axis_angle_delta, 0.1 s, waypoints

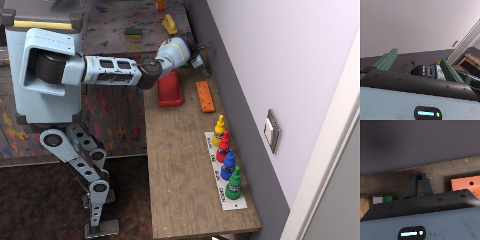R 631 28 926, 51 -4 -86, -7 -100 0, 13. L 473 211 1312, 67 -73 -11, -72 -68 13, 110. Base. Camera 178 -1293 1898, 18 72 -68, 97 -24 0

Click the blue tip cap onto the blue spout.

right position: -0.3 0.0 0.8; rotation: 0.18 0.59 -0.78 0.7; gripper: 0.0
left position: 0.0 -0.1 0.0; rotation: 0.61 0.70 0.37 0.1
base: 0.0 0.0 0.0
